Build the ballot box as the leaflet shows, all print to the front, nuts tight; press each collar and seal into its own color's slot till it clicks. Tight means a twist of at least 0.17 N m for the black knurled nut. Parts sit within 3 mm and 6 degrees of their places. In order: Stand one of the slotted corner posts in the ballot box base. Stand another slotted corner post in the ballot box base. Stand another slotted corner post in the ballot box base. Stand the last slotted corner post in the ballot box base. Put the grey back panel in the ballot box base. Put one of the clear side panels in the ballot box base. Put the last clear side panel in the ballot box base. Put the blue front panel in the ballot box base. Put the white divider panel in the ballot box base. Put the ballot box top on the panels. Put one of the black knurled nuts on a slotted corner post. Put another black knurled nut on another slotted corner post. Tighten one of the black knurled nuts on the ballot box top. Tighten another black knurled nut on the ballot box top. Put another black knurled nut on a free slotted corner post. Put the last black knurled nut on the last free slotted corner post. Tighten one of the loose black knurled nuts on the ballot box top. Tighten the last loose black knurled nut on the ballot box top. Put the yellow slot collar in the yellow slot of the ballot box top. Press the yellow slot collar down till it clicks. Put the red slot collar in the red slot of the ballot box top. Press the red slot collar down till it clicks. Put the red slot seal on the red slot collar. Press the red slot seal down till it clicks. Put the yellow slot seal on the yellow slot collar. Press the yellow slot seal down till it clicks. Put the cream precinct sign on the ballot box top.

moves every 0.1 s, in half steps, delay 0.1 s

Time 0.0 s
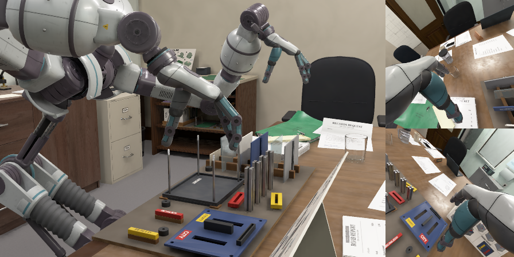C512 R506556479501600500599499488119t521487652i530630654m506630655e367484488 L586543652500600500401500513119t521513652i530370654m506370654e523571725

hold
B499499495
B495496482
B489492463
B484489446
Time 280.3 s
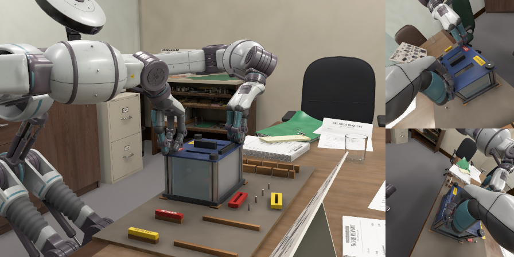C512 R485578552499600499553501585012t520540653i534572654m508572654e381520465 L537580578500600500548500588014t521460653i533425654m510427654e526527708

R500500500500552500500e470478499 L498498501500552500500e513516454
R500500500500570500500 L498498501500570500500
R500498500499572498500 L497498499500574500500e515510426
R500500500499572498500e492494502 L497498499503574501500
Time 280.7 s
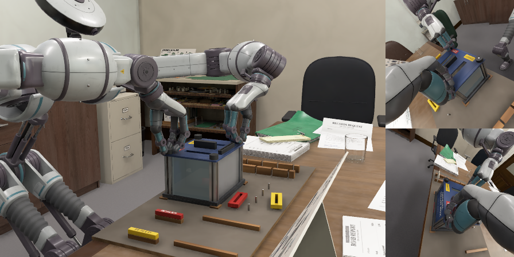C512 R485578552499600500583501556011t518540653i534571654m508572654e376516465 L537580578500600498580501560013t524459653i533425654m509428654e529531698

R500498500499574498500t508534487e504504500 L497498499503574501500
R500500500500576500500 L498498501503576501500
R500500500500576500500t510531488i496487495m500485493 L498498501502576499500t498468487i498517494e505502420
R500498500498578501500t510525491i497490496m500487494 L498498501504578498500
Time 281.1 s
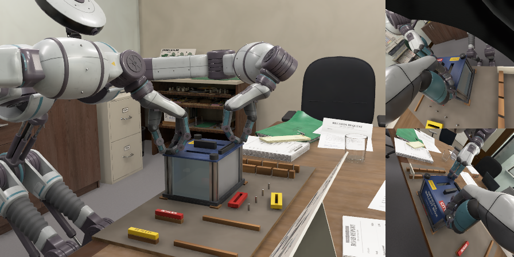C512 R485578552499600501600501508010t514541652i534570653m508574654e379516465 L537580578499600498599501513011t530458652i533424654m509430653e530532682

R502500499498578501500t513528490i497489496m500485493 L499498503504580498500t492469488m499511495e499484420
R501500497498564501500t514531489i497487495m499482492 L499498503504564498500e497474439
Rt516533487m499481491 L500498504502534499500t487470487i497519493m499507496
R499500498498512501500t518533487i496488495 L500498504502512499500t485471487
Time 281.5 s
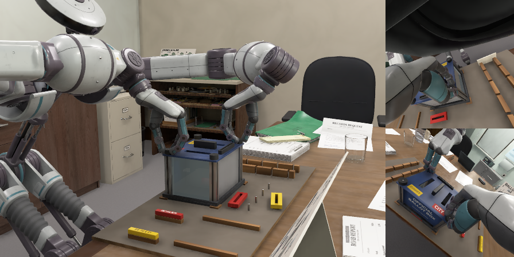C512 R485578553500600501595501468010t512542652i534569653m509575655e389512468 L536580578498600499596501473008t533457652i534423654m508434652e530529671

hold
Rt519533487 Lt484471487m500506497
hold
Rt521533487m498480491 Lt483471487m501505497
Rt516525492i497491496m498484493 Lt492478492i498515495m500504497
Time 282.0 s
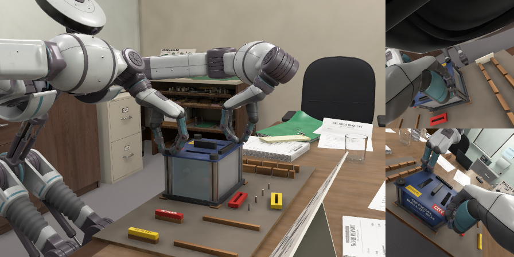C512 R485578553500600501595500468010t512542652i534569653m510575655e390512468 L536580578499600500596501473008t532457652i534423655m507434652e530529670

Rt506509498i499497499m499495498 Lt495493498i499505499m500502499
Rt500499500i500501500m500501500 Lt500501500i500499500m499500500
Lm500499500
Rt501499500i500501500 Lt499500500i500499500
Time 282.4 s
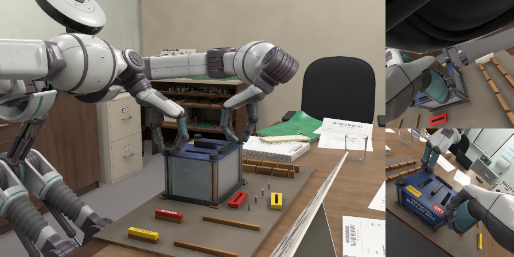C512 R485578553500600501595500467012t511540652i534570653m509577655e390512468 L536580578499600500596501472011t534458653i534422655m507433653e530529670

Ri500501500m500501500 Lt498500500m501498500
Rt501497500i500504500m500503500 Lt498503500i500497500m500496500
R498500496t504494500i500510500m500506499 Lt494507500i500493500m501488501
Rt508492501i499514501m500509500 Lt490510500i500491499m502482501
Rt507495501i498512501m500504500 Lt490507501i500495500m502481502
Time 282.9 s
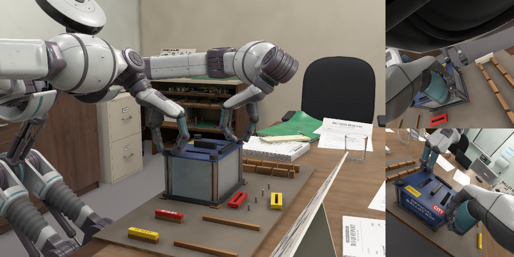C512 R485578552500600501594500467023t514536652i535577654m510581654e390512468 L536579578499600500596501472022t530463653i534417655m507426653e530529670

Rt505498501i499505501 Lt494503500i499500500m501492501
Rt503500500i500499500 Lt497500500i500503500m500500501
Rt502501500m499499500 Lt499499500i500503500m500504500
Lt499499500m500503500
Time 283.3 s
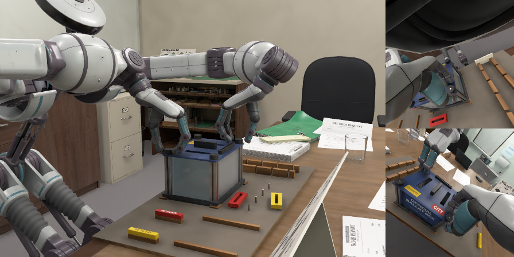C512 R485578552500600501594501467031t520532653i534584655m510584655e390512468 L536579578499600500596501472033t522468653i533415654m509415654e530529670

Li500501500
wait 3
R500486500t500498500i500502500m500502500 L500486500
R500468500500498500500t500494500i500506500m500505500 L501472502500498500500
R504448500500488500500t500491500i500509500m500509500 L502464504499490498500e499478512
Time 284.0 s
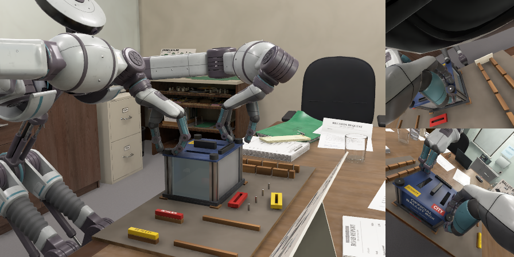C512 R485576552500600501594501467032t521532653i534584654m509585655e389511468 L537578578499600500596501472030t522467653i534416654m509417654e530528670

R511442499500476500500t501489500i500511500m500510500 L503466510500478500500e500478522
R535448494500466500500t501489500i500511500m500511500 L506466517500468500500
R561464488502462499500t500489500i500511500m500511500e498498501 L511472528500462500500
R579486483503460501500t500489500i500511500m500511500e514504502 L515476535498460501500
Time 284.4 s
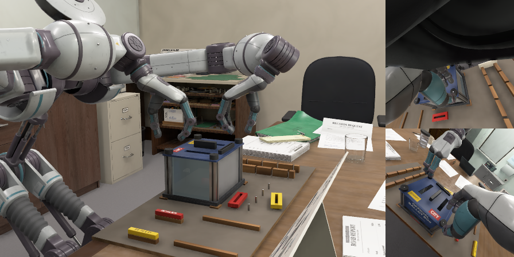C512 R489566552500600500599500484057t522519653i534597654m509597655e387508468 L537571581500600500599500488030t522467653i534416654m509417654e530524678

R585500483503458501500t500488500i500511500m500511500e526510503 L517484539498460501500
R585510483500458500500t500488500i500511500m500511500e535516503 L515486539498462501500
R585514483501458497500t500488500i500511500m500511500e540520505 L516490541498462501500
R583518484502460499500t500490500i500510500m500510500 L516492541498460501500
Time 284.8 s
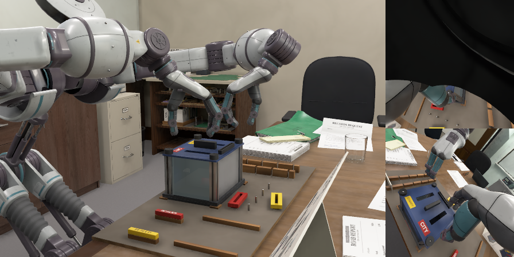C512 R506566548498600500599502513086t521505653i534611655m509611655e394510469 L540567588500600500599500515030t522467653i534416654m509417654e529523692

R583516484502460499500 L519494542500460500500
R583518483502460499500 L517496543500462500500e486498571
R583518484501460497500 L517498543498462501500e484498572
R583518483501460497500e568528520 L516498541498460501500e481498574
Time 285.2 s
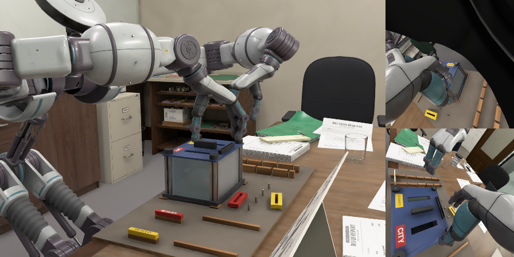C512 R523569545498600500591501541102t521497653i534619655m509619655e406516472 L544566597500600500591500542030t522467653i534416654m509417654e526523706

R583518484499460498500e572530525 L517498543498460501500e482502567
R583514484499460498500e578532531 L517496543498462501500e477500571
R581522484500458500500e582540535 L515502544498462501500e475502568
R583522484500458500500e583540542 L516500541500460500500
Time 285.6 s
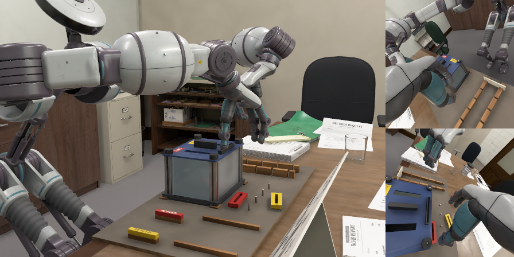C512 R537572542499600500578501562102t521497653i534619655m509619655e417521476 L547566604500600500578500563030t522467653i534416654m509417654e523523717

R581526484499460498500e586536549 L518498540500460500500
R575534485499460498500 L517498543498462501500
R569540486499460498500 L517496543497462499500
R549562491497460499500 L515500544500460500500
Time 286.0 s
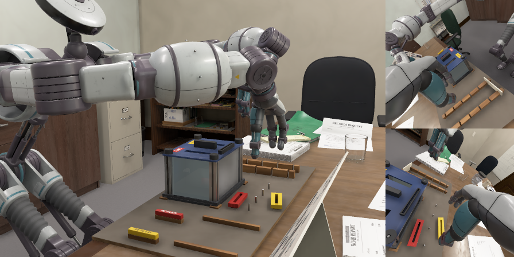C512 R555578539499600500554500584102t521497653i534619655m509619655e439531489 L550566614500600500555500584030t522467653i534416654m509417654e516523733

R529574495497460499500e556544546 L516500541500460500500
R510582497498460501500e544544539 L516500541500462500500
R502582499500462500500e537542535 L516498541499462498500e467498554
R501574502500466500500 L516496541499462498500e464496553
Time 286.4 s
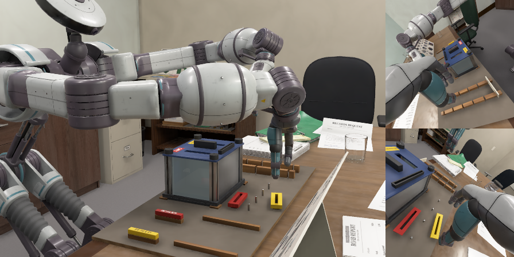C512 R561593538499600500528500596102t521497653i534619655m509619655e449541497 L554566622500600500530500595030t522467653i534416654m509417654e510524744

R500560500497472499500 L516496541498462501500
R500540500497480499500 L511498537498468501500
R500526500498488501500 L510500529500474500500
R500512500500494500500 L507500519502482499500
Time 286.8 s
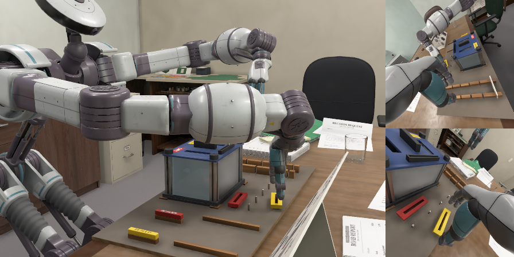C512 R561603538500600499512501599102t521497653i534619655m509619655e452545501 L556565629500600499507501600030t522467653i534416654m509417654e505524751

L505500511499488498500
L503500505499494498500
hold
hold
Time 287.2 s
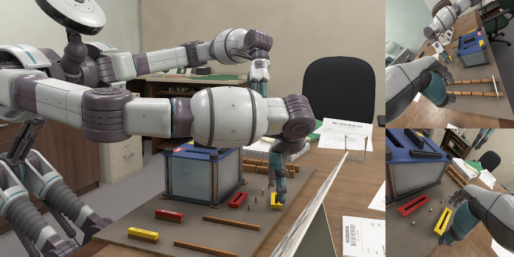C512 R561605538500600499509500600102t521497653i534619655m509619655e453546502 L557565632500600500497500600030t522467653i534416654m509417654e502524754

hold
hold
R499506498
R501512497501498502500
R501520497
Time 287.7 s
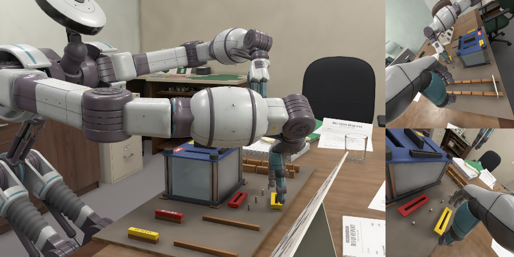C512 R561606537500600500509500600102t521497653i534619655m509619655e453547503 L557565632501600500498500600030t522467653i534416654m509417654e502524754

R500524500
R500524500
R500516500
R500506500
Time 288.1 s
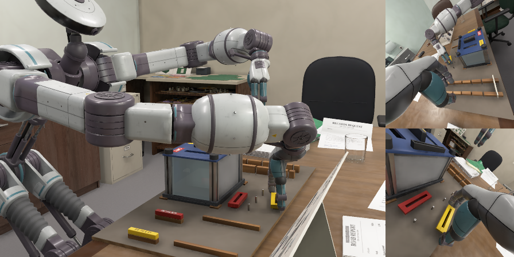C512 R561610537499600500508500600102t521497653i534619655m509619655e453549504 L557565632501600500498500600030t522467653i534416654m509417654e502524754

hold
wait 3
Rt500504500i500496500m500497500
Rt500506500i500495500m500495500
Rt500506500i500495500
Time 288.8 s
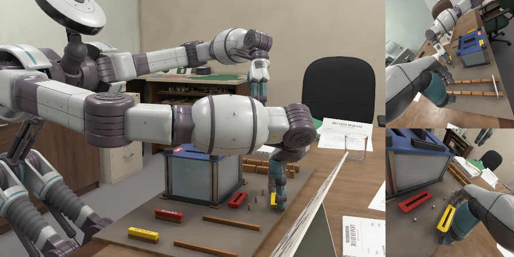C512 R561611537500600500508500600096t521500653i534616655m509617655e453550503 L557565632501600500498500600030t522467653i534416654m509417654e502524754

Rt500506500i500495500m500495500
Rt500501500i500499500m500495500
Rm500495500
Rt500502500i500499500m501500500
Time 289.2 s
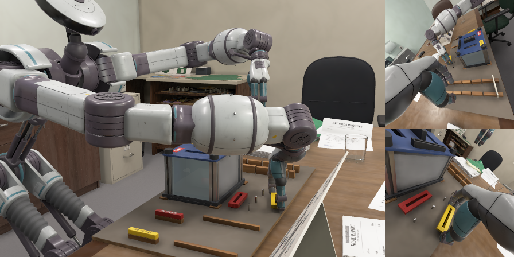C512 R561611537500600500508500600091t521502653i534614654m509611655e453550503 L557565632501600500498500600030t522467653i534416654m509417654e502524754

Rt500506501i500497501m501500500
Rt500510501i499495501m500498500
Rt500510501i499494501m499496500
hold
R500498500t501509500
R500486500500498500500
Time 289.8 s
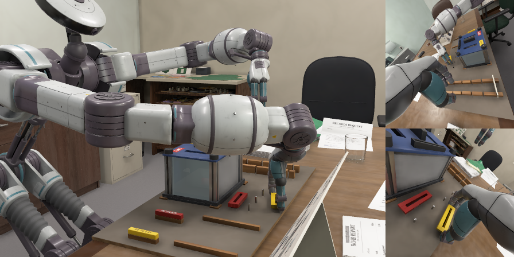C512 R561610537499600500508500600088t521504653i534614655m509612655e453550503 L557565632501600500498500600030t522467653i534416654m509417654e502524754

R500468500502494499500e505478502
R501438502501482497500
R500416500499470498500
R501402502499462498500
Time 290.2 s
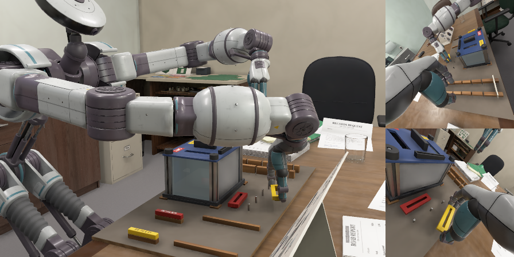C512 R561602537501600500500500600088t521504653i533614655m508612655e454546504 L557565632501600500498500600030t522467653i534416654m509417654e502524754

R498400501500460500500e537444544
R491400509500458500500e531442540
R480406519500458500500e519448529
R459426538500458500500e502464504
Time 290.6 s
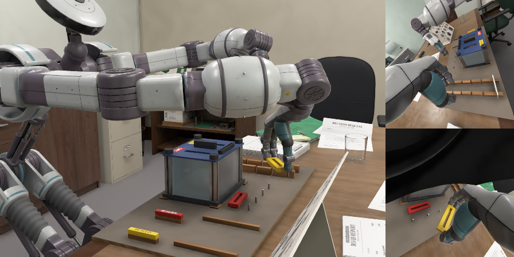C512 R559580539503600501468500595088t521504653i533614655m508612655e461533512 L558565632500600500498500600030t522467653i534416654m509417654e502524754

R441448556500458500500e485478483
R430468566500458500500e475490472
R426476568502460499500e477496471
R427484569503460501500e483500479
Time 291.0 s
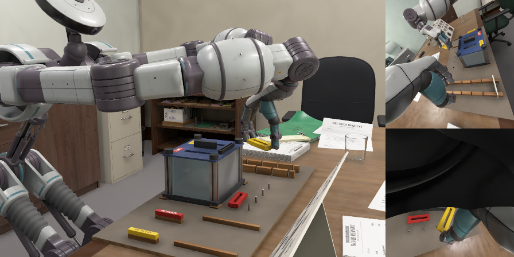C512 R548572550504600501445501584088t521504653i533614655m508612655e458530509 L557565632501600500498500600030t522467653i534416654m509417654e502524754

R427484569503458501500e489500487
R424488573503458501500e490502489
R424490571503458501500e491502491
R424496568504458503500e493488495
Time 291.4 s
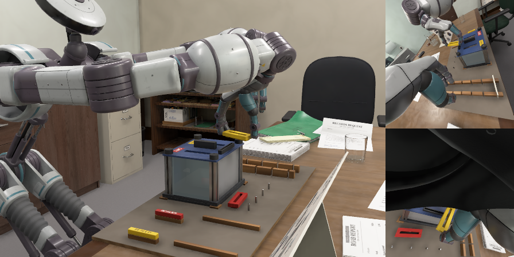C512 R531569566505600503422502562088t521504653i533614655m508612655e455530504 L557565632500600500498500600030t522467653i534416654m509417654e502525754

R428502567504460503500e498474501
R440518559504464503500e502488504
R454530543503470501500e504510503
R476534523504480503500t499509501i500495500e507520505
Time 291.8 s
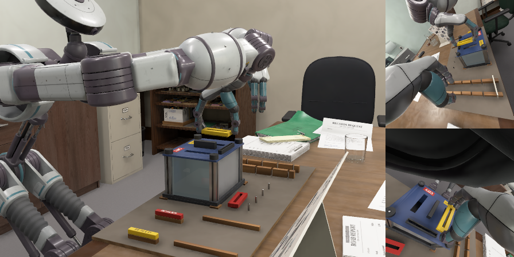C512 R519571577504600506409501542088t521504653i533614655m508612655e454526504 L557565632501600500498500600030t522467653i534416654m509417654e502524754

R491528509501488502500
hold
R498506501501498502500
hold
